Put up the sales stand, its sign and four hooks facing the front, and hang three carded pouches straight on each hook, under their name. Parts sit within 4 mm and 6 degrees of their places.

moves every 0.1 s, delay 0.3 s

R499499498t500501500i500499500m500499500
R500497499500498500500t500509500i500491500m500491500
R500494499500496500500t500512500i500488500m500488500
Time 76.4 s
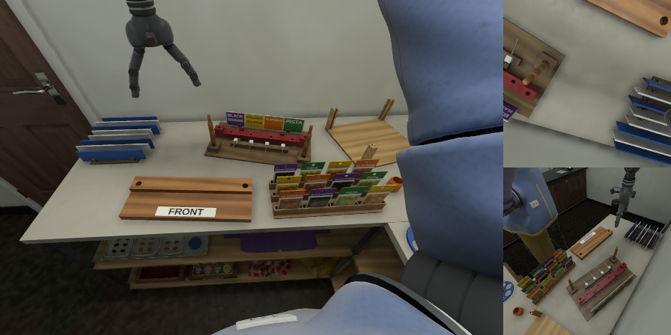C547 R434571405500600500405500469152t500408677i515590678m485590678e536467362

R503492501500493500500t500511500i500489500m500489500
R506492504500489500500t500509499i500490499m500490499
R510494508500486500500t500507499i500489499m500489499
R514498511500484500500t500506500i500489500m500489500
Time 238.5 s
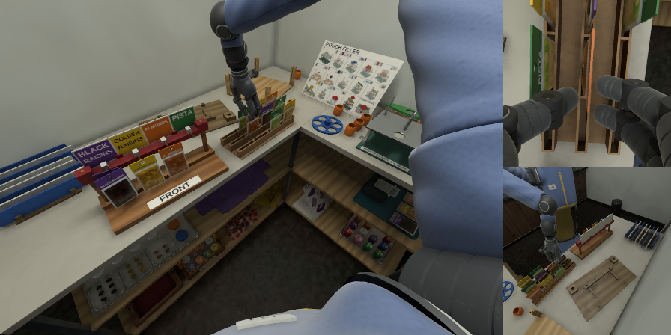C547 R497621441514598513570499428014t500481676i515517678m485517678e569492377

hold
Rt500503500i500497500m500495500
Rt500504500i500496500
Rm500495500
Rt500504500i500496500m500494499
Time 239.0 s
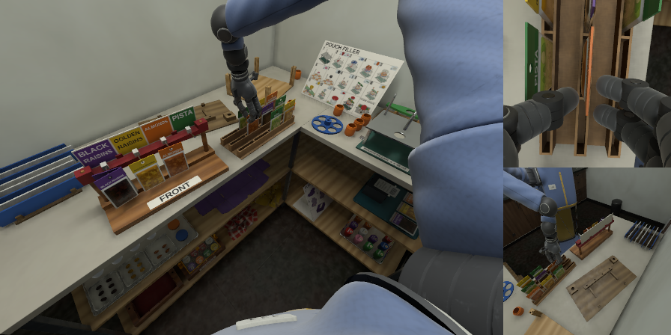C547 R497623441514598513570500428014t500481676i515517678m485517678e569493377

Rt500504500i500496500m500494499
Rt500504500i500496500m500495500
Rt500504500i500496500
Rt500499500i500496500m500501500
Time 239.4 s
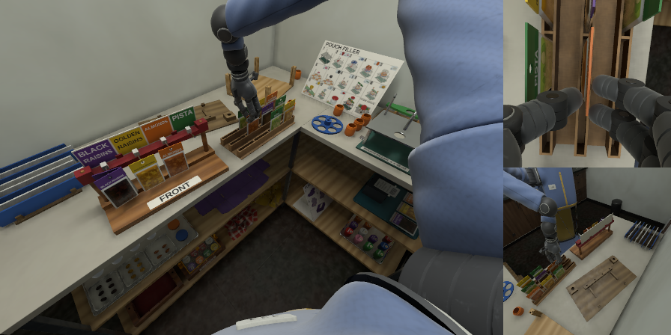C547 R497623441514598513570500428006t500485676i515514678m485512678e569493377

Rt500502499i500499500m500498499
Rt500505497i500497498m500495497
Rt500509496i500496497m500493497
R499499499
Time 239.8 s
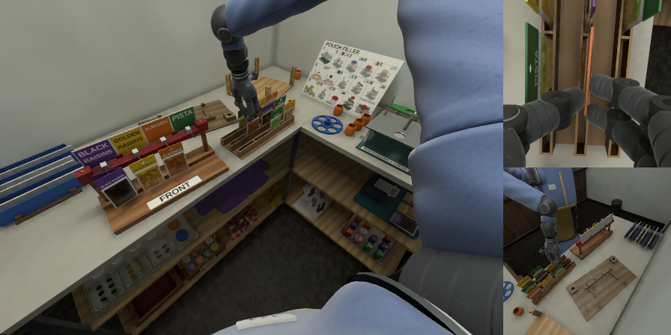C547 R497623441514598513570500428000t500487677i515510678m485509679e569493377

R499497499i500496498
R499488499
R500479499
R499473498
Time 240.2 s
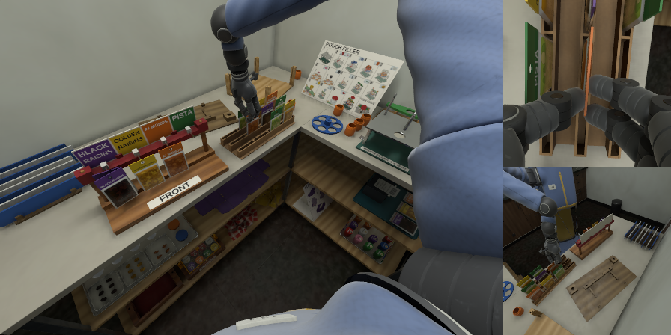C547 R497623441514598513570499428000t500488676i515509677m485508677e569493377

R498473496e501487493
R492475489500499500500e497487493
R485479480500497500500e494489495
R478484469500497499500e491490496
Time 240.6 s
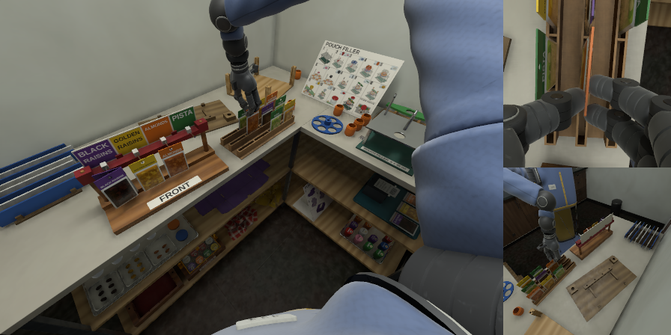C547 R497614441514598514570500429000t500488676i515509677m485508677e570489375

R472488460500497499500e488491497
R470492454499497499500e486493497
R471495452499497500500e485494498
R472497451499497500500e484495498
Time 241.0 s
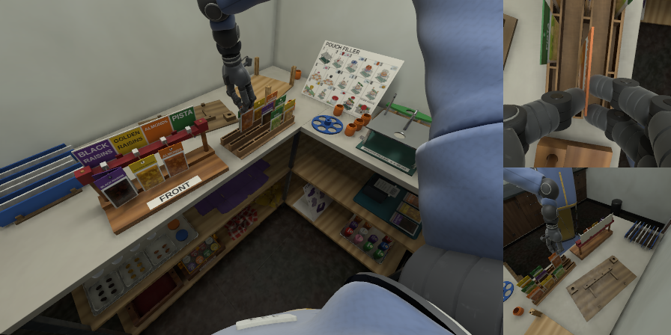C547 R489607431514598514572500431000t500488676i515509677m485508677e568483372

R472498451499497500500e482496499
R472500451499498500500
R471501451499498500500
R471502452499498500500
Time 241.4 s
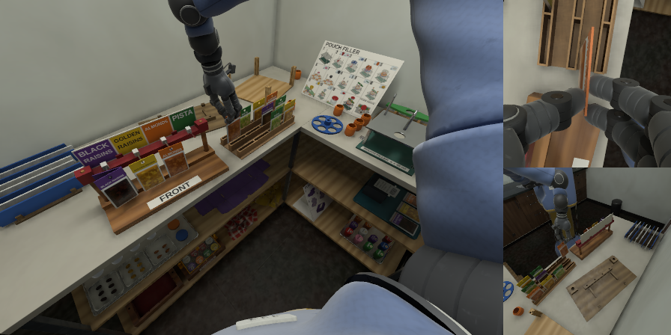C547 R477605410514598515576499435000t500488676i515509677m485508677e562478370

R469502453499497500500e471498498
R467502455499497500500
R465502457500497500500
R463503459
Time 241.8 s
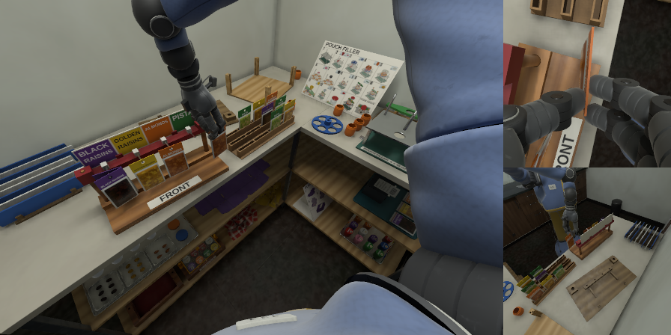C547 R464606389513598515578499437000t500488676i515509677m485508677e552477370

R460503463499498500500e458503496
R461503472499497500500e460503494
R465502482499497500500
R474501494499498500500
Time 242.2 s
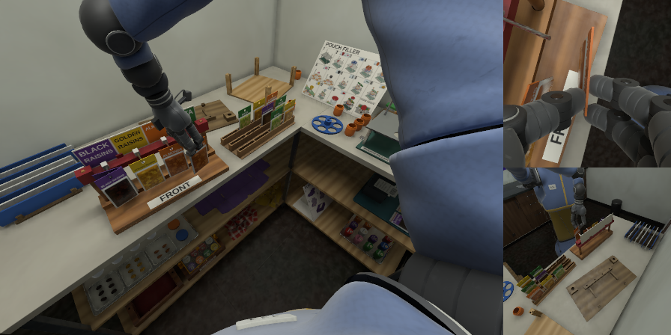C547 R448608371513598516580499440000t500488676i515509677m485508677e536476368

R482499503500498500500
R491499504
R497499501
hold
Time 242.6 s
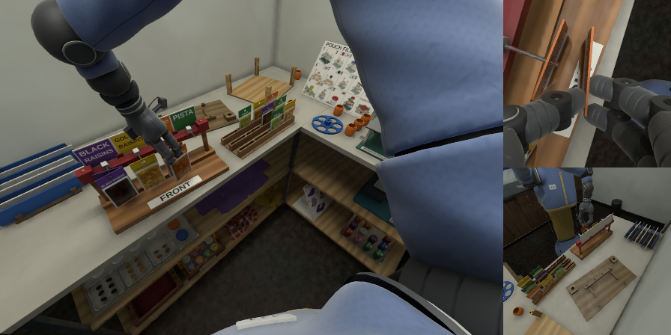C547 R435609366513598515583497444000t500488676i515509677m485508677e521477366

hold
R496500502499499500500
R494501506498499499500
R494501506
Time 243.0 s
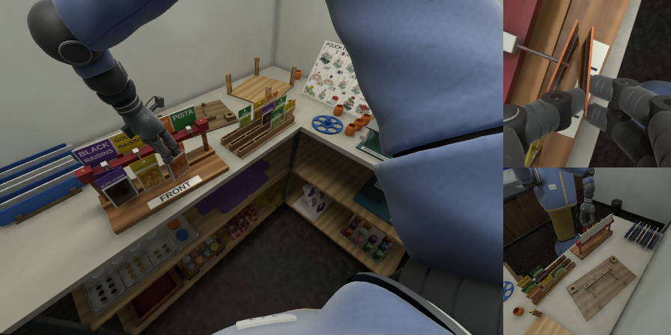C547 R433609367513598515583498444000t500488676i515509677m485508677e519477366

R495500505499499499500
R496499504
R496499503
R496500502
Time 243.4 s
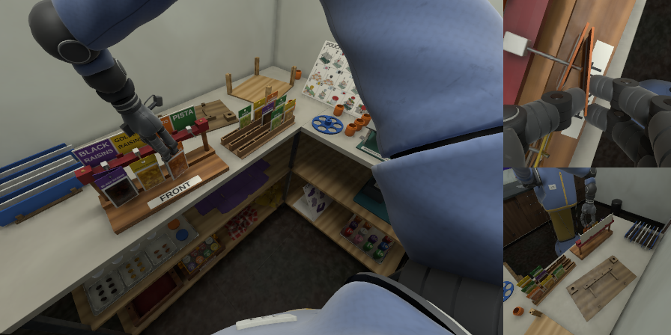C547 R432609370514598513584495445000t500488676i515509677m485508677e518478366

R496500502
hold
hold
hold
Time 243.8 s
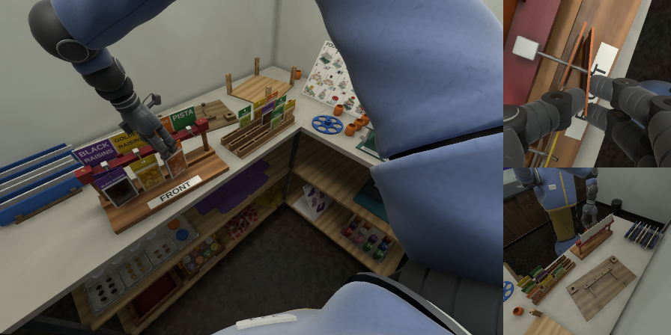C547 R430610372514598513584495446000t500488676i515509677m485508677e516479366

R499499499
hold
hold
hold
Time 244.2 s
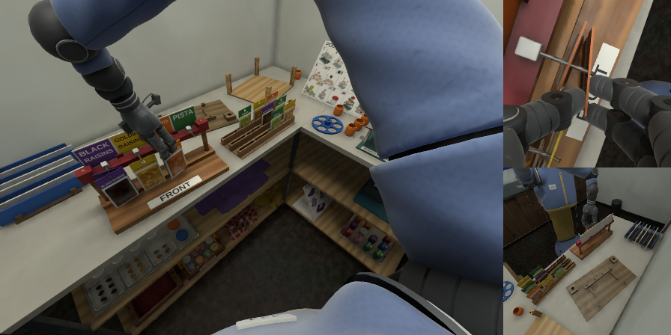C547 R430610372514598513584495446000t500488676i515509677m485508677e516479366

hold
hold
Rt500504499i500498499m500497499
Rt500501500i500499500m500499500
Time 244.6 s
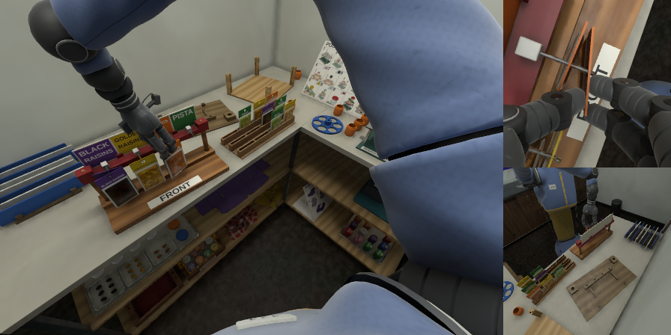C547 R430610372514598513584495446000t500488676i515509677m485508677e516479366

Rt500499500i500501500m500501500
Rt500497500i500503500m500503500
Rt500496500i500504500m500504500
Rt500495500i500505500m500507500
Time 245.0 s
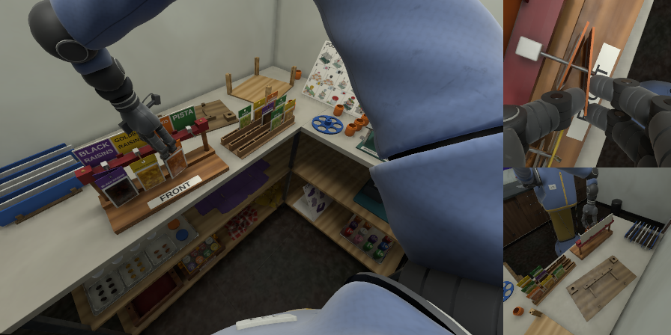C547 R430610372514598513584495446000t500488676i515510677m485508678e516479366

Ri500505500m500507500
hold
hold
Rt500499500
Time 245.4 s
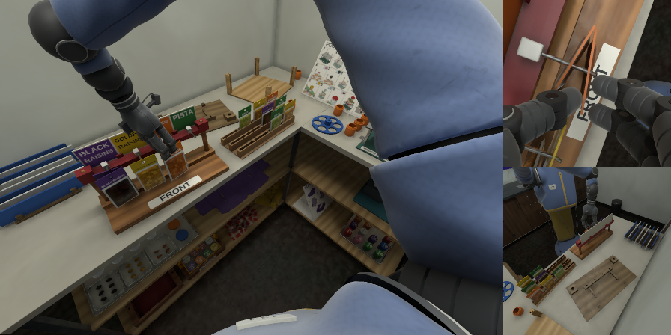C547 R430610372514598513584495446008t500483676i515514677m485513678e516479366

R500495498
R500486498i500501500
R501479501500501500500
R506476506501502500500e508483491
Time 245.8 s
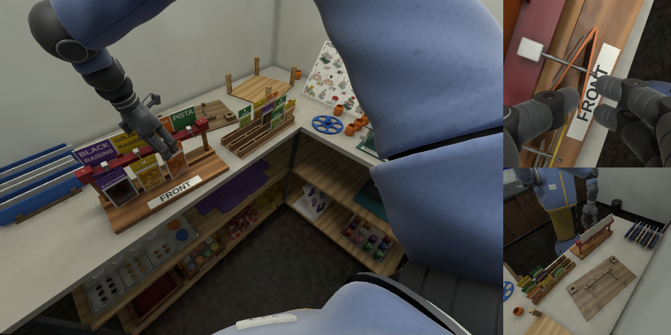C547 R430610372514598513584495446013t500481676i515517677m485517678e516479366

R513478514501503500500e511474486
R522483523500503500500e519479491
R529487530500503501500e528490500
R534492535501504501500
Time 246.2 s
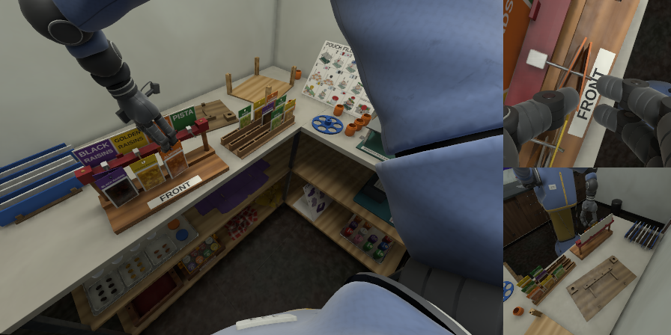C547 R432601374514598513583496444014t500481676i515518677m485517678e519474363

R536495537501503500500
R536497536500503500500
R533499535501503500500
R534501537501502500500e529512512
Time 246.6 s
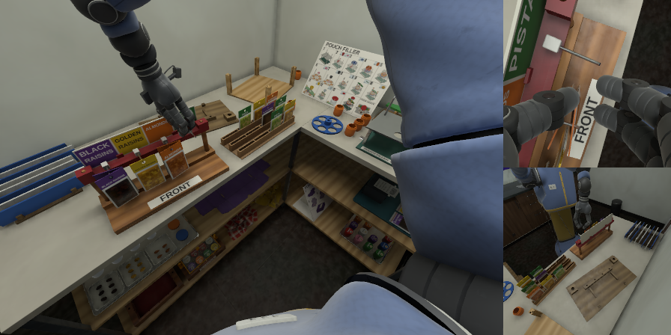C547 R445597389514598513580497440014t500481676i515518677m485517678e531468362

R532503538501502500500
R532506539501503500500
R530507540501503500500
R528508541501502500500
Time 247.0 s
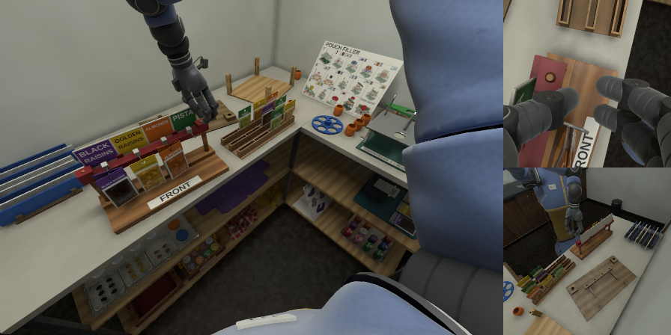C547 R461597405514598512578497437014t500481676i515518677m485517678e545471366

R526509542502502500500
R525511543502503500500e507514508
R522513542501503500500e502515509
R519515541501503500500e499519511
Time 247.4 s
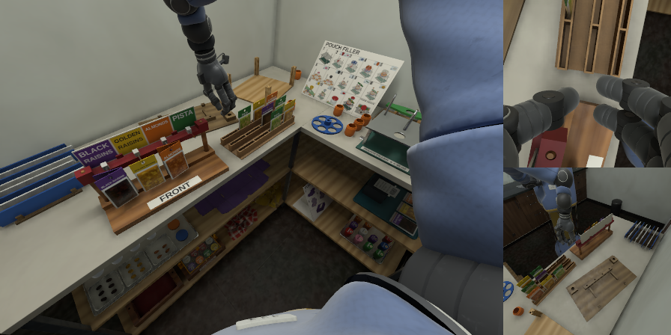C547 R474601423514598512575498434014t500481676i515518677m485517678e554476369

R515517538502503500500e500525514
R511519530502503500500e500527514
R507520520502502500500
R502518509502501500500
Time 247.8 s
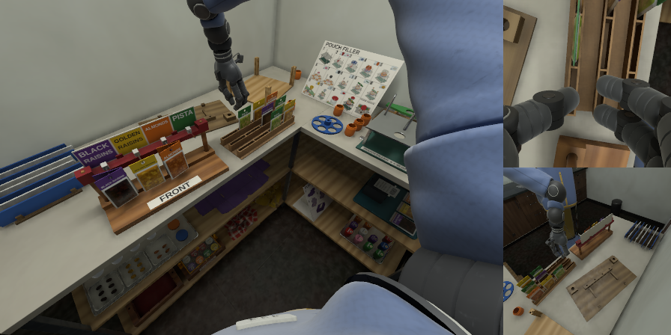C547 R484608442514598512572498430014t500481676i515518677m485517678e556482373

R499513501
R499506498
hold
hold
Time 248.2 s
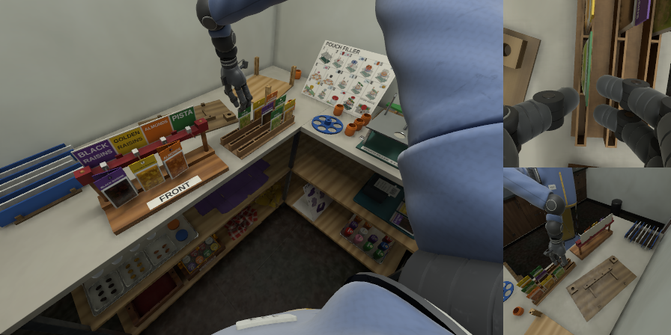C547 R487617450514598513570499429014t500481676i515518677m485517678e556490377

hold
R500503499500501500500e501511505
R500508499e503516507
R500511500e503519508
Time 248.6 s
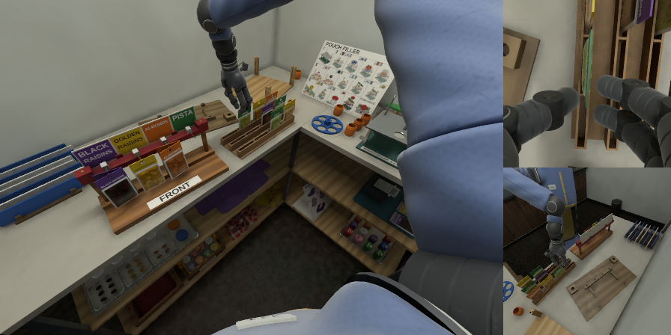C547 R487618450514598514570500429014t500481676i515518677m485517678e556492378

R500509500e504517507
R500504499
R499500498
hold
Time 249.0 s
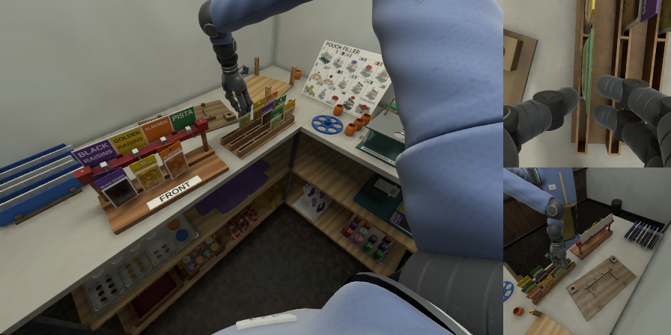C547 R487622451514598513569500428014t500481676i515518677m485517678e558496380

hold
Rt500503500i500497500m500496500
Rt500504500
Rt500504500m500496500
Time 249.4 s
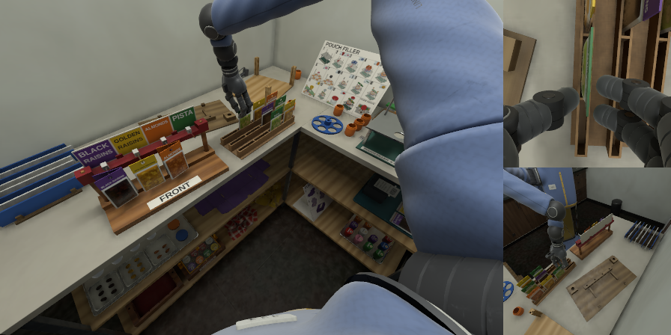C547 R487623451514598513569500428014t500481676i515518677m485517678e558498381

Rt500504500i500497500m500496500
Rt500504500i500497500m500496500
Rt500504500i500497500m500496500
Rt500504500i500496500m500495500
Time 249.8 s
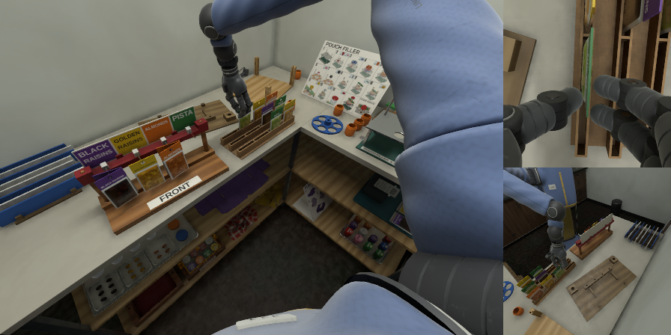C547 R487623451514598513569500428007t500485676i515515677m485514678e558498380

Rt500504500
Rt500499500i500496501m500501500
Rt500501499i500501500m500499499
Rt500504498i500499499m500496498
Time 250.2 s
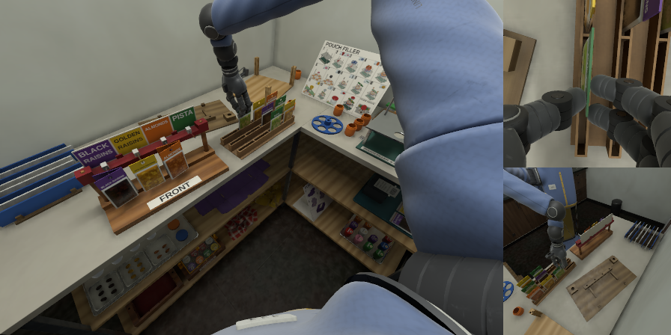C547 R487623451514598513569500428000t500489677i515512678m485510678e558498381

Rt500508497i500497498m500493498
R500497499t500510496i500494497m500492497
R500488499
R499479498t500508497
R499474498i500495498
R498474497
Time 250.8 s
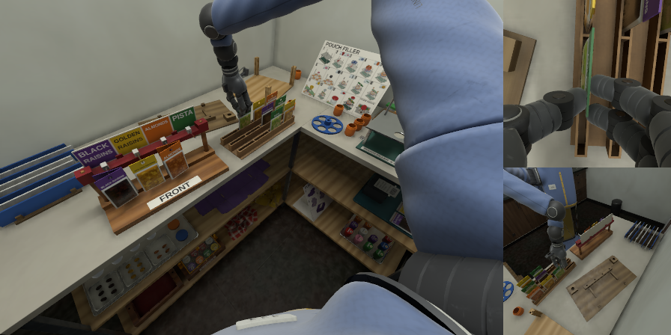C547 R488623451514598513569500428000t500490676i515510677m485510678e558498380

R495475489500501500500
R490479479
R486484466500502500500
R484487456e498489494
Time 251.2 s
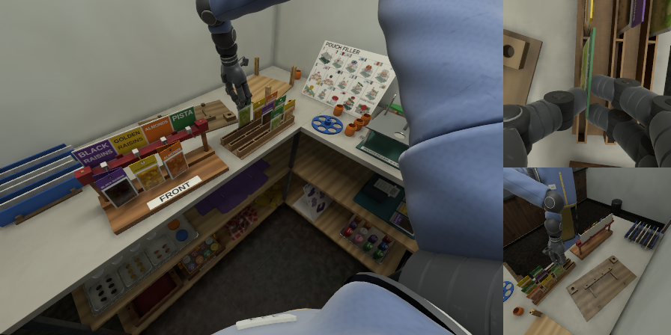C547 R487612450514598513569500428000t500490676i515511677m485509678e559493378

R484490450499501499500
R484492447499501499500
R485496447499502500500e497493497
R486499447e491482491
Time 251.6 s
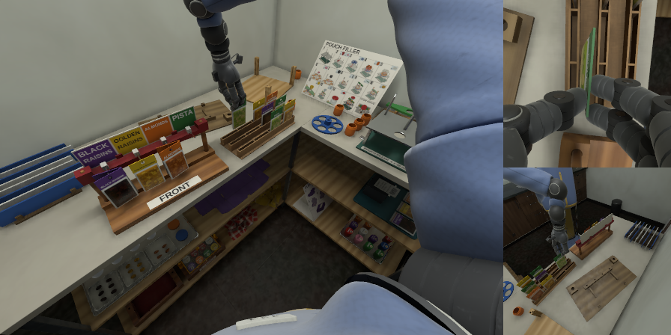C547 R481606434514598514568500426000t500490676i515511677m485509678e560487375

R486500447499501500500e488483491
R484501446499502499500e488491495
R481503447e486499499
R478504450498501500500e482501501
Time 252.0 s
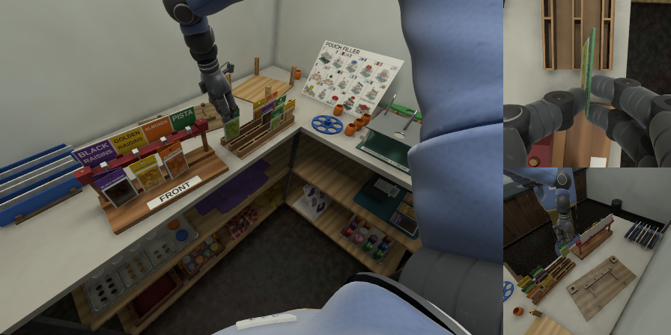C547 R475605412515598513566500425000t500490676i515511677m485509678e559480372

R474504456498502500500e476502501
R471504463499502500500e472504501
R469504474e470506502
R469502486499501500500e471506502
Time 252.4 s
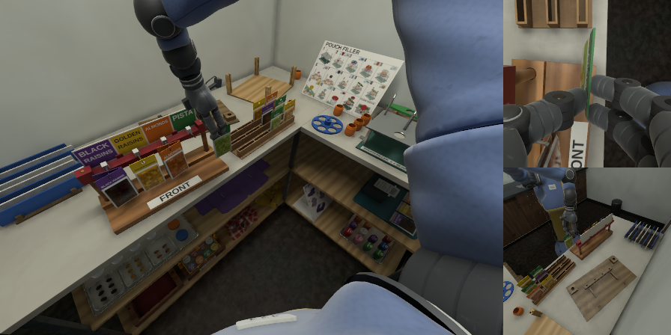C547 R466607390516598512564499424000t500490676i515511677m485509678e552477370

R475501499499502500500e478506502
R482500507e485506501
R491499506
hold
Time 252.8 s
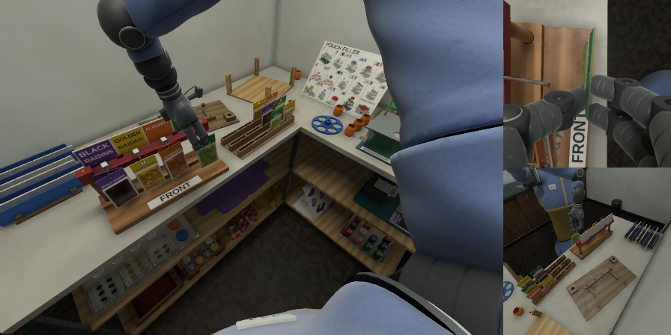C547 R453609381516598511563498422000t500490676i515511677m485509678e539478370

hold
hold
R494499500499499500500
R490500503498498499500
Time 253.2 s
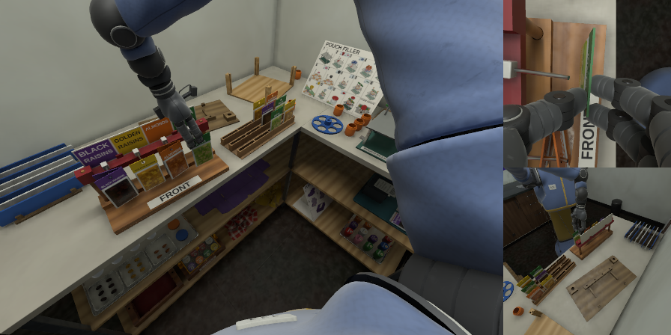C547 R450608383516598510562498422000t500490676i515511677m485509678e535479370

R490500504499498499500
R493500503
R495499503500499500500
R496499503
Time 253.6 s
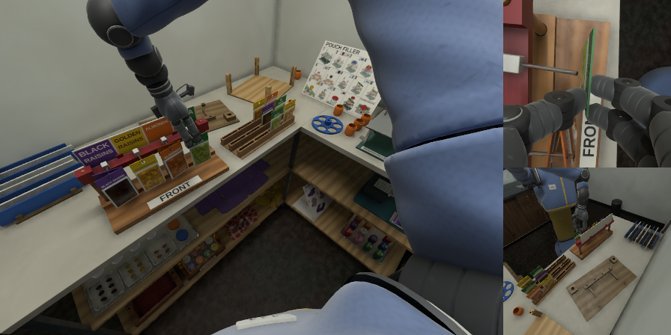C547 R448609385517598509564496423000t500490676i515511677m485509678e533479370

R496500503
R497501503
R498500502
hold
